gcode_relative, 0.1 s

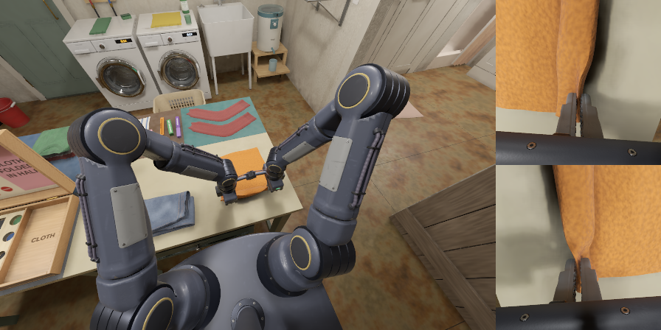R 364 -215 852, 7 -1 -100, 100 0 7, 6. L 361 -33 853, 6 0 -100, -100 0 -6, 5. Base. Head -16 56. Camera 41 -21 1556, 54 -16 -83, -28 -96 0

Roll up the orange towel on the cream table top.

T1 G91 G1 X1.9 Y0.4 Z1.8 A0.0 B3.2 C0.0 S0.0
T2 G91 G1 X2.7 Y0.3 Z2.0 A-0.1 B3.2 C0.1 S0.0
